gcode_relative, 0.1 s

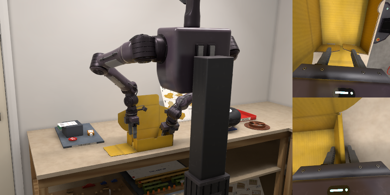R 461 -125 32, 47 0 -88, 0 -100 -1, 34. L 460 101 84, 0 -6 -100, -100 3 0, 56. Base. Camera -1006 747 664, 87 -44 -22, -44 -90 1

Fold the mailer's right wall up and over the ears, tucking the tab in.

T1 G91 G1 X0.0 Y0.0 Z0.0 A0.0 B0.0 C0.0 S10.5
T2 G91 G1 X0.0 Y0.0 Z0.0 A0.0 B0.0 C0.0 S57.6
